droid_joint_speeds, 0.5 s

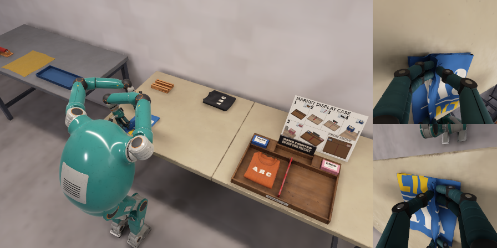R joints 131 -1 -94 72 108 -96 6, 351 129 831, 2 -44 -90, -1 90 -44, 4, tips 0 -11 144, 12 10 146, -12 10 146. L joints 99 68 -75 99 -73 60 -43, 531 125 830, 0 -44 -90, 0 -90 44, 3, tips 0 10 145, 12 -9 146, -12 -9 146. Torso joints 388. Base. Camera -584 -892 2176, 61 36 -71, 49 -87 -1

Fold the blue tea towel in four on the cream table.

[0.00, 0.05, 0.01, 0.08, 0.00, 0.00, 0.03, 0.77, 0.000, -0.018, 0.001, 0.000, 0.020, 0.001, 0.000, 0.019, 0.001, 0.02, -0.03, 0.00, 0.01, -0.01, 0.01, 0.04, 0.78, 0.000, 0.019, 0.000, 0.000, -0.017, 0.000, 0.000, -0.018, 0.000, 0.000, 0.000, 0.000, 0.000]
